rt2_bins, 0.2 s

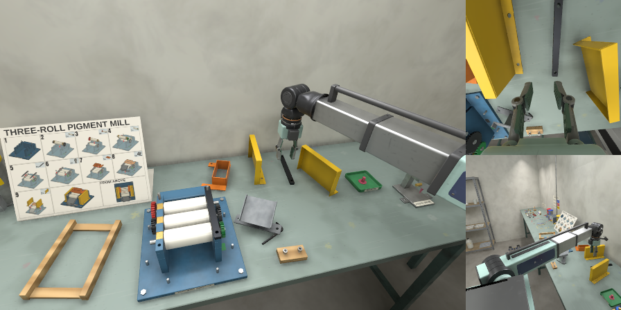R 308 -695 125, 0 1 -100, -99 12 0, 40. Base. Camera 666 -21 648, -19 -79 -58, -98 22 1

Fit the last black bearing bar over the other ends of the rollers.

0 112 115 109 127 127 127 150 128 128 128
